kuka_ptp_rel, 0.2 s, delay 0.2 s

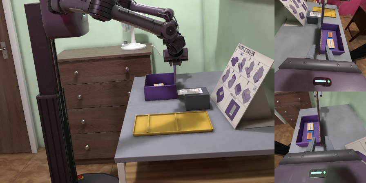R joints 83 45 -110 69 -31 50 44, 584 -151 200, 0 81 -58, 100 0 -1, 32. L joints 74 42 -90 51 -64 51 13, 586 211 198, -2 -81 -58, -100 1 2, 33. Torso joints 900. Base. Camera 523 -1803 567, -8 95 -29, 99 6 -9

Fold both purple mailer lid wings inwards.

R: PTP_REL {A1 -0.16, A2 0.24, A3 0.27, A4 0.32, A5 0.00, A6 -0.41, A7 0.31}
R: GRIP(0.0)
L: PTP_REL {A1 0.14, A2 -0.30, A3 -0.23, A4 -0.33, A5 -0.11, A6 0.23, A7 -0.05}
L: GRIP(0.0)
